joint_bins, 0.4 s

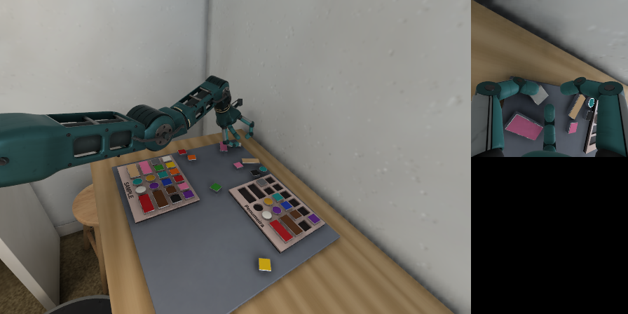R joints -28 67 38 5 -70 114, 721 265 36, 46 -34 -82, -19 -94 28, 39, tips 0 -28 136, 24 14 136, -24 14 137. Torso joints 474. Base. Camera 283 -324 476, 47 66 -58, 86 -50 12

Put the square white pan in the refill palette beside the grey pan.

127 127 122 128 135 128 67 128 128 128 128 128 128 128 128 128 128 128 128 128
